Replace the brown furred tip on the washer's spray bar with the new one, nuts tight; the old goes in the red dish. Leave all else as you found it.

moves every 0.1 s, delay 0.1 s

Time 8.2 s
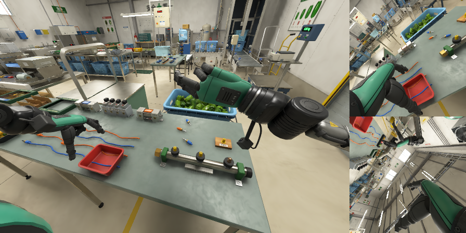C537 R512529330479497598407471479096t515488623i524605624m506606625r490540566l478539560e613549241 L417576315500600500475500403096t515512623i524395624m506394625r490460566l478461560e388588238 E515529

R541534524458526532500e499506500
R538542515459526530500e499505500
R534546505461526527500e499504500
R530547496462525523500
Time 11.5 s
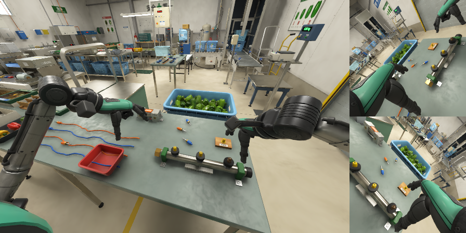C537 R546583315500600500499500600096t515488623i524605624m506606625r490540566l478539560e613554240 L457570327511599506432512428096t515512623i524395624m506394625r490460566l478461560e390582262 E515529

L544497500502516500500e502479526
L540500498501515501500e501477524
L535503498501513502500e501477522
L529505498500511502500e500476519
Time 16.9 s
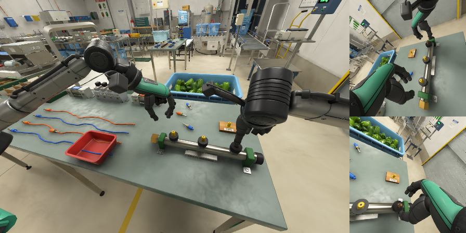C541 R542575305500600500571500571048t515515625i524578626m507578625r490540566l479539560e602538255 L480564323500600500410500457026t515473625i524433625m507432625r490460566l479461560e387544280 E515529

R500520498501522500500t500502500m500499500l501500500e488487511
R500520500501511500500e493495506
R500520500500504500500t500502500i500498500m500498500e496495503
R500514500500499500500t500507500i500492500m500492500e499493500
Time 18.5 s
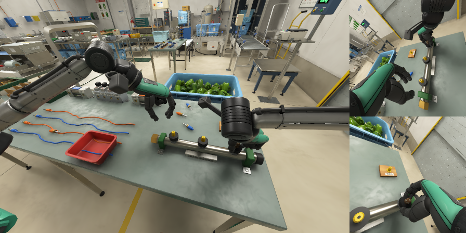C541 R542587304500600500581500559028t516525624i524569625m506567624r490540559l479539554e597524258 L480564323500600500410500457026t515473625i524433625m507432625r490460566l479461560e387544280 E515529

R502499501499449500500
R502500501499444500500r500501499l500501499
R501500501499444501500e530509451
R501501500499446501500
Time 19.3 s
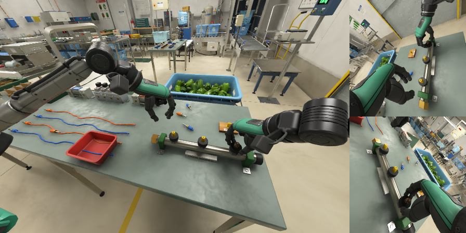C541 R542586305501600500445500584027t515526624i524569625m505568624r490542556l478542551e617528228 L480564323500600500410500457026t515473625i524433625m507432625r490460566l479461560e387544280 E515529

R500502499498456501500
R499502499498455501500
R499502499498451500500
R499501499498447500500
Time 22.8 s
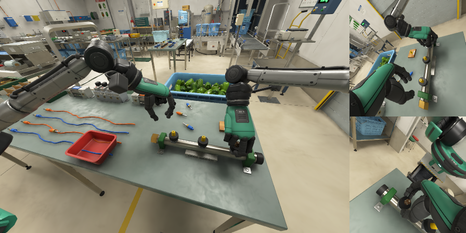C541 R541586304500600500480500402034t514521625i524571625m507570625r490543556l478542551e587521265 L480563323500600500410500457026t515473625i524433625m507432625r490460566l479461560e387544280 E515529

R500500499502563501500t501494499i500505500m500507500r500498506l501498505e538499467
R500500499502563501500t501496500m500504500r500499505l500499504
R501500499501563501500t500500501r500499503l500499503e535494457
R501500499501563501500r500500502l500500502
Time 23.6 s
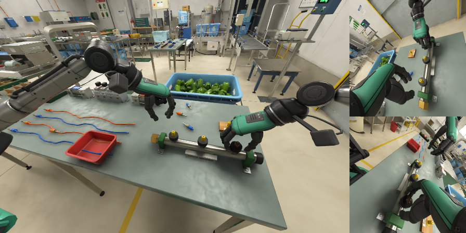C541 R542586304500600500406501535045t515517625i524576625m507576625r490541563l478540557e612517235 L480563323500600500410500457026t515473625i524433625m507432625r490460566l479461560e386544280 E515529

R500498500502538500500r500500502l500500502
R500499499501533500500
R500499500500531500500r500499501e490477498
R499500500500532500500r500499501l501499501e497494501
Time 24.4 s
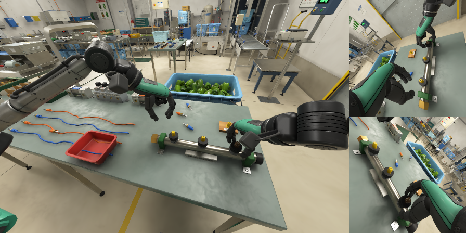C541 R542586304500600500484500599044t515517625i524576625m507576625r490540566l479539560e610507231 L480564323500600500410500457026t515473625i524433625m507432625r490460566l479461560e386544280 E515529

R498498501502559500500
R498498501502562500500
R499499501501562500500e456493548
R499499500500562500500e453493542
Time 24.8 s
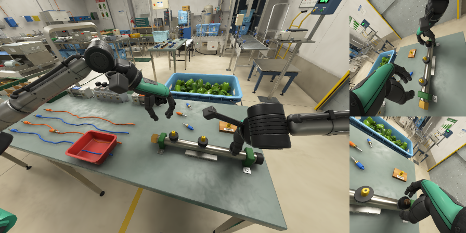C541 R542586304499600501571500571044t515517625i524576625m507576625r490540566l479539560e597508252 L480563323500600500410500457026t515473625i524433625m507432625r490460566l479461560e387544280 E515529

R499499500500561500500t500505499i500497500m500497500e458497534
R499499499500556500500t500510499i500491500m500492500e467503526
R499499499500545500500t500512499i500488500m500489500e472496516
R500500499500526500500t500503500i499499500m500499500
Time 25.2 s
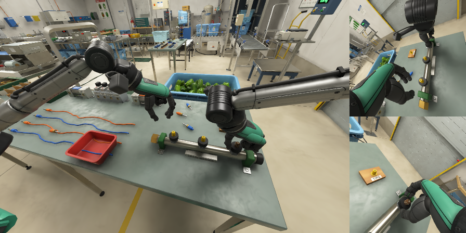C541 R541586304499600501600500507034t515522624i524571625m507572625r490540566l479539560e585508262 L480564323500600500410500457026t515473625i524433625m507432625r490460566l479461560e387544280 E515529

R500500500t501508498i499499499m500499499r500500498l500501498
Rt503516496i498496498m499495497r500500497l501500497
Rt503519495i499492498m499493498
R501500500500495500500t502520495i499490498m499491498r500500497l501500497
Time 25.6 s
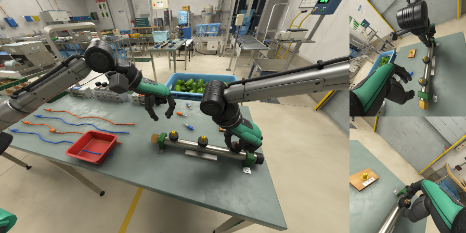C541 R541586304500600500600500492029t514526624i523569625m506570624r490540564l479539558e581506264 L480563323500600500410500457026t515473625i524433625m507432625r490460566l479461560e387544280 E515529

R501500500499473499500r500500497e508492491
R502500500499451499500i499490498l500500497
R502500500499440500500r500500497l500500498e530490472
R502501500499438500500l500500498
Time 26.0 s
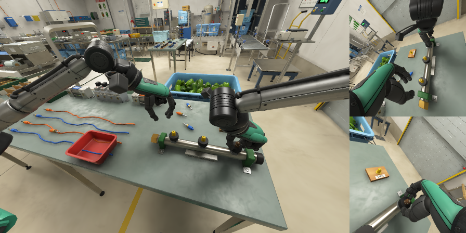C541 R541585304499600500588500548027t514526624i523568625m505568625r490540560l479539554e588503257 L480563323500600500410500457026t515473625i524433625m507432625r490460566l479461560e387544280 E515529

R502501500499437499500e543502459
R501502500499437499500t502520494r500501498l500501498
R501503500499439499500e542515453
R502503500499442500500
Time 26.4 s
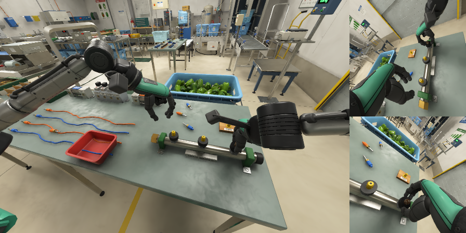C541 R541585304500600500529500596027t515526624i523568625m505568625r490540558l479540553e602504244 L480563323500600500410500457026t515473625i524433625m507432625r490460566l479461560e387544280 E515529

R502503500499450500500t501520494r500501499l500501499
R502504499499458500500e514510477
R501504499499462500500e509509486
R501504499498462501500m501492497r499501499l500501499e509518493
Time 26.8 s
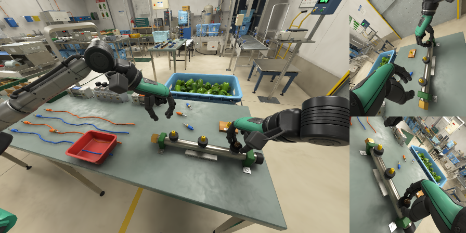C541 R541584304501600500456500590027t515527624i524569625m505568625r490541557l478541551e613510229 L480563323500600500410500457026t515473625i524433625m507432625r490460566l479461560e387544280 E515529

R500504499498462501500e511530498
R500505499499462501500e510537505
R500505498499459500500e505540510
R499505498498453500500e499539520
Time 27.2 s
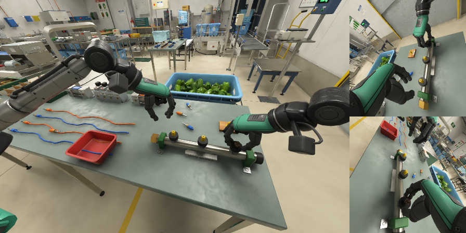C541 R541584305500600501420500560027t514527624i524569625m506569624r490542556l478542551e616519229 L480563323500600500410500457026t515473625i524433625m507432625r490460566l479461560e386544280 E515529

R499505498497447500500e492530529
R500504498497442501500e483519539
R500504499497438501500e475510545
R499504499498437500500e468506548
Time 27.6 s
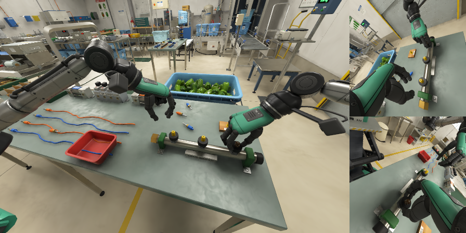C541 R542584305500600501401500488027t512527624i524569625m506569624r490542556l478542551e613531240 L480563323500600500410500457026t515473625i524433625m507432625r490460566l479461560e387544280 E515529

R499503499498437500500e464502546
R499503499498437500500e461497542
R499503499498436499500
R499502499498436499500e462488530
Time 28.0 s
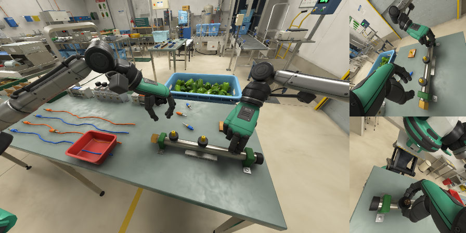C541 R542585305499600501447501415027t513526624i524568625m506568624r490542556l478542551e599532258 L480564323500600500410500457026t515473625i524433625m507432625r490460566l479461560e387545280 E515529

R499502499498438499500t502516496i499493498m500494499r500501500e463471523
R500501499498445499500t500506499i500497500m500498500e470467514
R501501499499458499500t499500500i500501500m500501500r500499500e479474507
R501502499499495499500t499499500i500501500m500501500r500499500
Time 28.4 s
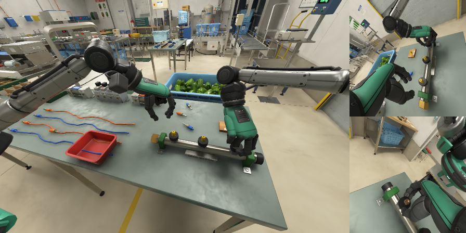C541 R541585305499600501527501404028t514525624i524569625m506568624r490543556l478542551e585522267 L480563323500600500410500457026t515473625i524433625m507432625r490460566l479461560e387544280 E515529

R501502499500534500500t499499500i500502500m500502500e509500495
R501503499501557501500t500498500i500503500m500503500
R501502500501563500500t501495500i500505500m500506500r500500501l500500501
R501500499501563500500t503495500i500505500m500506500r500500503l500499503
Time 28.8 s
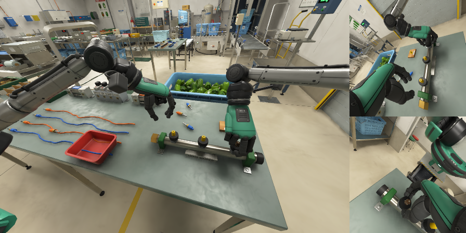C541 R541585304500600501480501402034t512522624i524571625m506571624r490542556l478542551e587520265 L480563322500600500410500457026t515473625i524433625m507432625r490460566l479461560e387544280 E515529

R500500498501563501500i500504500m500504501r500499503l501497504e538502467
R500500498501564501500r500499507l501499504e538497460
R500500499501564501500r500499505e536495455
R500500500502563501500r500500504l500500502e531492454
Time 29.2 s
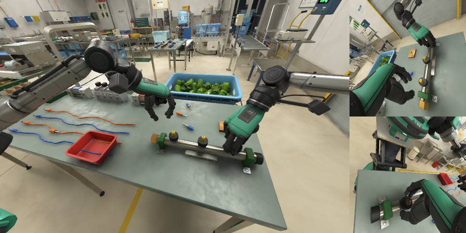C541 R542586304502600500411501455044t514517624i524576625m506576625r490540562l478540555e602522252 L480564323500600500410500457026t515473625i524433625m507432625r490460566l479461560e387544280 E515529

R500500500502562501500r500500502l500500502
R500498500502556501500r500500502e517486460
R500498499502549501500r500500502l500500502
R499498499501543501500e501476479
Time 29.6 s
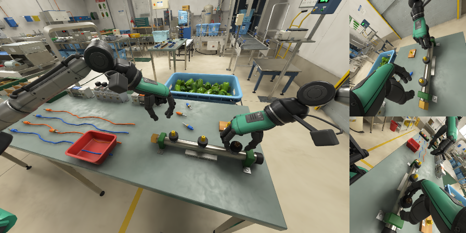C541 R542585304501600500407501536044t514517624i524576625m506576625r490540565l478540557e612517235 L480563323500600500410500457026t515473625i524433625m507432625r490460566l479461560e386544280 E515529

R499498500501539501500
R500498501501535500500l501500501e493475493
R500500500501534500500t501500500e497490497
R499500500501535500500e502505501
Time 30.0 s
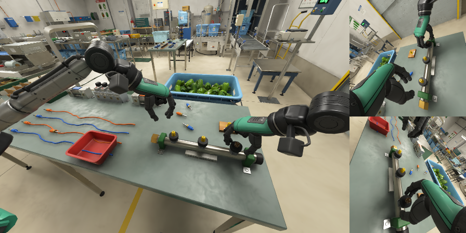C541 R542585304500600500438501579044t514517624i524576625m506576625r490540566l478540559e612508229 L480564323500600500410500457026t515473625i524433625m507432625r490460566l479461560e387544280 E515529

R500500501502539500500l500499501e503515508
R500498502502544500500
R499497502502550500500
R498498501502556500500
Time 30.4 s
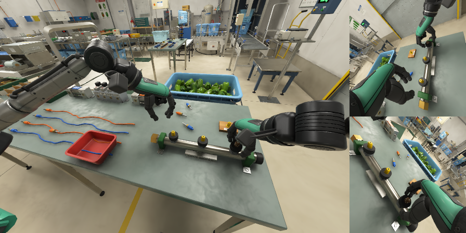C541 R541585304500600500491500600044t515517624i524576625m506576625r490540566l478539560e611510232 L480563323500600500410500457026t515473625i524433625m507432625r490460566l479461560e386544280 E515529

R498499501502560500500e462485549
R499499501501562500500
R499498500501563500500e454493545
R499500499501563500500
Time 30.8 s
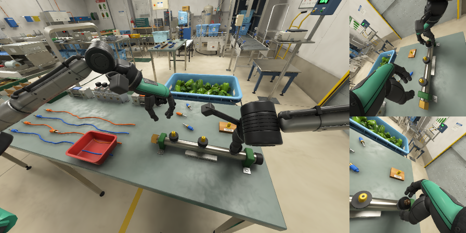C541 R541586304499600500570500572044t515517624i524576625m506576625r490540566l478539560e598506250 L480564323500600500410500457026t515473625i524433625m507432625r490460566l479461560e387544280 E515529

R499499500500559499500t500505500i500495500m500495500e464505531
R499500500499550500500t500510500i500490500m500489500e470503522
R499499499500536500500t500512500i500489500m500489500e476495512
R500499499500519500500t500504500i499498500m500498500
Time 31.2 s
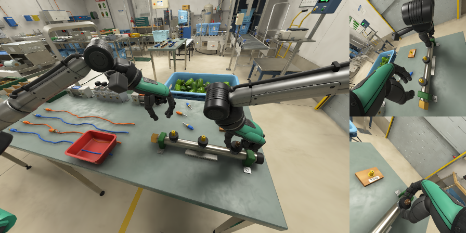C541 R541585304500600500600500502032t515522624i524570625m506570626r490540566l478539560e583506262 L480563322500600500410500457026t515473625i524433625m507432625r490460566l479461560e387544280 E515529

Rt501510498i499498499m500496498r500500498l501501498
Rt502518495i499495498m499493496r500500497
Rt502517495i499494498l501501497
R500500500500488500500t502518495i499493498m499492497r500500497
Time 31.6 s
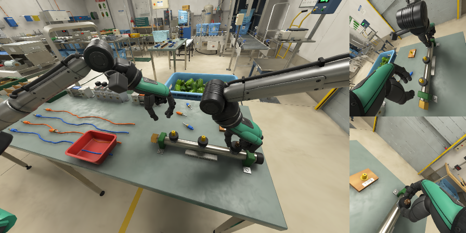C541 R541585304500600500600500491029t515525624i524569625m506569625r490540564l479540558e580505263 L480563322500600500410500457026t515473625i524433625m507432625r490460566l479461560e387544280 E515529

R501500500499465500500m500492497r500500497l500500498e514491487
R501500500499447500500t501514497l500500498
R501500500499439499500r500500497l500500498e532491471
R501500500499438499500t500517496i499492499m500491498l500501498
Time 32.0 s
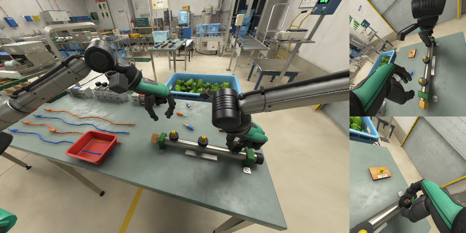C541 R541585304500600500590500544029t516525624i523569625m506569625r490540561l479540555e585503259 L480563323500600500410500457026t515473625i524433625m507432625r490460566l479461560e387544281 E515529

R501501500499437500500t500520494i499491498m500491497r500501497l500501498e544504457
R501501500499438500500t500521494m500491497r500501497l500501498
R501502499499440500500l500501498e539516454
R502503499499445500500r500501498l500501498
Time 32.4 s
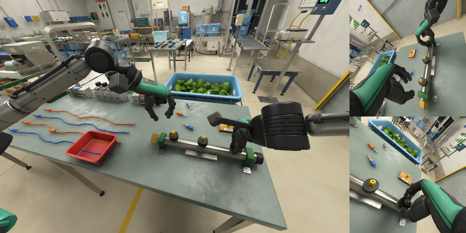C541 R541585304500600500522500598028t516524624i523568625m506568625r490541558l478541553e603504243 L480563323500600500410500457026t515473625i524433625m507432625r490460566l479461560e387544280 E515529

R502503499499453500500
R502503499498459500500
R501504499498462500500i499490498m499490497r499502499
R501504500499463501500e510522494
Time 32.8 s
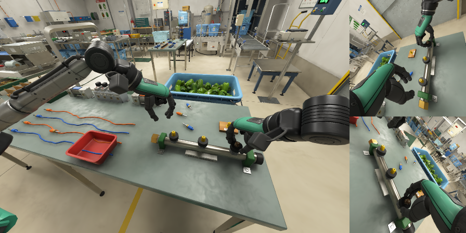C541 R541584304501600500457500590028t516525624i523569625m506569625r490542556l478542551e612509230 L480564323500600500410500457026t515473625i524433625m507432625r490460566l479461560e387544280 E515529

R500504499499463501500e510534501
R500504499498462501500e508539506 Le500501500
R500504499498458501500e502539515
R500504499498451501500e496538524
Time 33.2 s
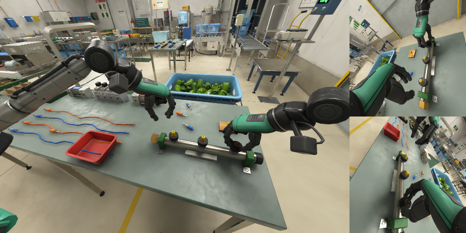C541 R541584305501600501417500556028t515525624i523568625m505569625r490543556l478542551e616520229 L480563323500600500410500457026t515473625i524433625m507432625r490460566l479461560e386544281 E515529

R500504499498446500500
R500504499497441500500
R500504499497438500500
R500503499497437501500e467505548
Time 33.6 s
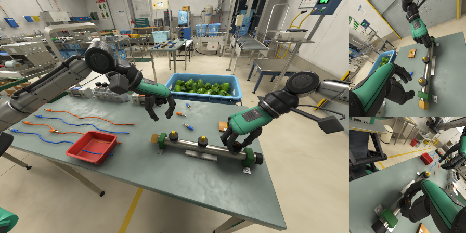C541 R542584305501600501402501481028t515525624i523568625m505569625r490543556l478542551e612531242 L480564323500600500410500457026t515473625i524433625m507432625r490460566l479461560e387545281 E515529

R499503500497437500500t499520494e463497544
R499502500498437499500e460495541
R499502500498437499500e461495534
R499502500498437499500e462484528
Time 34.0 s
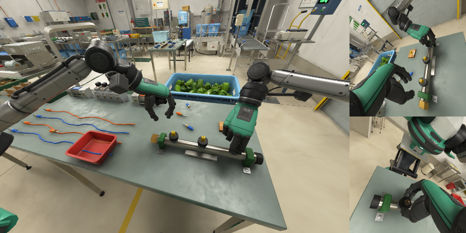C541 R542585305500600501453501412028t515524624i523568625m505568625r490543556l478542551e598531259 L480564323500600500410500457026t515473625i524433625m507432625r490460566l479461560e387545281 E515529

R499501500498440499500t499514497i500495499m500494499e465472521
R499501500498448499500t500503500i500499500m500499500e471469513
R499501500498467499500t500499500i500501500m500501500e481477506
R499501500500507500500t500499500i500501500m500501500
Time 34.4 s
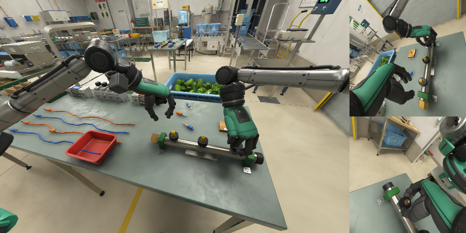C541 R541584305500600501530501405030t516523624i524568625m505569625r490543556l478542551e584521267 L480563323500600500410500457026t515473625i524433625m507432625r490460566l479461560e387545280 E515529

R500502499501543500500t499498500i500502500m500502500e514504493
R501502500501560500500t499498500i500502500m500502500
R501501499500562501500t500495500i499506500m500506500r500499502l500499501
R500501498501563501500r501496504l501498505e537505472
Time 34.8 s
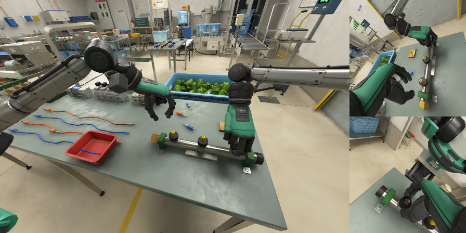C541 R541585305501600501473501404035t515521624i524571625m505572625r490543556l478542551e588521264 L480563323500600500410500457026t515473625i524433625m507432625r490460566l479461560e387544280 E515529

R500500499501563501500i500504500m501504500r500499505l500499503e538497464
R500500499501563501500r500499503l501498506
R501500499501563501500r500501505e536495453
R501500499501563500500
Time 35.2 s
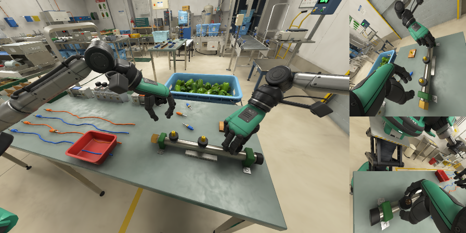C541 R542585305501600500408501462044t515517624i524576625m506576625r490541561l478540556e603521251 L480564323500600500410500457026t515473625i524433625m507432625r490460566l479461560e387545280 E515529

R500499499502560500500e521487456
R499499499502553501500r500500502l500500501
R499498499502546501500e505478473
R500500499501541501500r500499501
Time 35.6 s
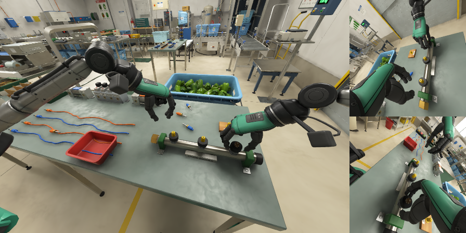C541 R542586305500600500409500541044t515517624i524576625m506576625r490541565l478539559e613517234 L480564323500600500410500457026t515473625i524433625m507432625r490460566l479461560e387545281 E515529

R500499500501537500500r500499501
R500498500501535500500e493478494
R500499500501534500500e497493499
R499500500501536500500e502510505
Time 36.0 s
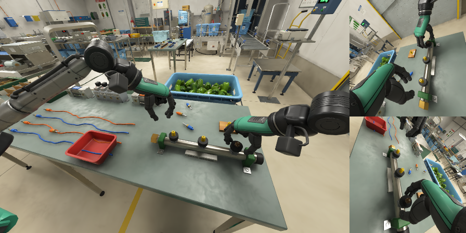C541 R542585304500600500441500581044t515517624i524576625m506576625r490540566l478539559e611506228 L480563323500600500410500457026t515473625i524433625m507432625r490460566l479461560e387545280 E515529

R499500501501541500500e502515512
R500498502502545500500
R499498502502551500500
R499498501502558500500e467483544
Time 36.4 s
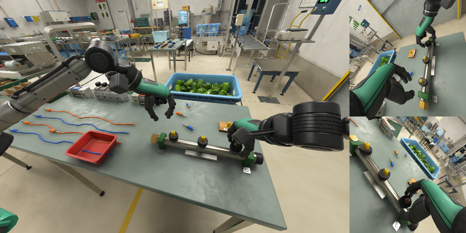C541 R541585304500600500497500600044t515517624i524576625m506576625r490540566l478539559e611510233 L480564323500600500410500457026t515473625i524433625m507432625r490460566l479461560e386545280 E515529

R499498501502562500500
R499498501501563499500e453488549
R499499500500562500500
R499500499500562500500t500501500i500499500m500499500e458502537
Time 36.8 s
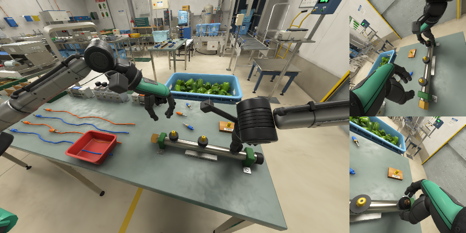C541 R541585304499600501575500566044t515517624i524576625m506576625r490540566l478539559e596504251 L480563323500600500410500457026t515473625i524433625m507432625r490460566l479461560e387545280 E515529

R499500499500557500500t500507500i500493500m500493500
R499499499500548499500t500512500i500488500m500488500e473504520
R499500499500531500500t500504500i500498500m500498500
R499500500500513500500t501511498i499495499m500496499r500500498l501501498e491498504
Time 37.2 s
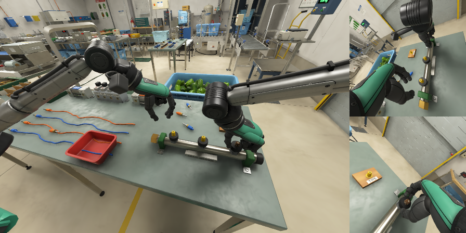C541 R541585304500600501600500497031t514523625i524569626m507569626r490540566l478539559e582506262 L480563323500600500410500457026t515473625i524433625m507432625r490460566l479461560e387544280 E515529

Rt503518495i499492497m499493496r500500497
Rt503520494i499489497m499490496l501501497
Rt503520494i499488497m499489496r500500497
R501499500499484500500i498488497m500490497r500500497l500500498
